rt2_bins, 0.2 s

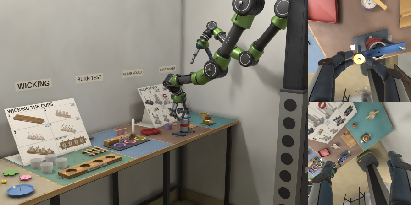R 631 -156 1249, 0 0 -100, -46 -89 0, 126, tips 0 -76 146, 12 74 147, -12 74 147. L 572 145 925, -1 0 -100, -27 -96 0, 29, tips 0 23 146, 12 -22 147, -12 -22 147. Base. Camera -833 1828 1426, 68 -71 -19, -72 -70 0

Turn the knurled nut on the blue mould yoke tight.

0 128 128 128 128 128 128 0 128 128 128 128 128 128 128 128 128 128 128 128 128 128 128 218 128 124 128 128 133 128 128 132 128 128 128 128
